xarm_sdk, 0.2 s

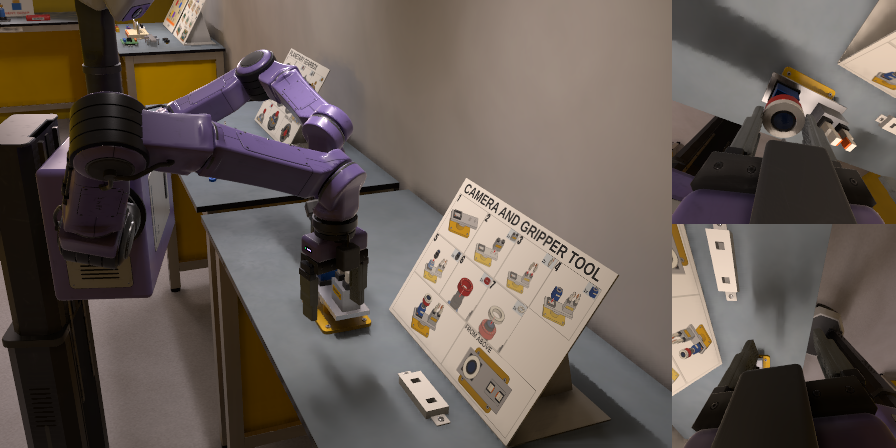R 440 -300 152, 0 0 -100, -87 -50 0, 80. L 449 -27 152, 0 0 -100, 51 -86 1, 57. Base. Camera 353 -1289 723, 8 91 -40, 100 -8 1
right.set_servo_cartesian([440.1, -299.7, 151.7, 180.0, -0.1, -60.1])
right.set_gripper_position(726)
left.set_servo_cartesian([449.2, -27.5, 151.5, 179.6, -0.1, 30.9])
left.set_gripper_position(514)
base.move(0.0, 0.0, 0.0)

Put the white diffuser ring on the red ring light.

right.set_servo_cartesian([440.3, -299.7, 151.5, 180.0, -0.1, -60.1])
left.set_servo_cartesian([449.3, -27.6, 141.4, 179.8, -0.2, 31.0])
left.set_gripper_position(423)
base.move(-0.1, 0.0, 0.0)
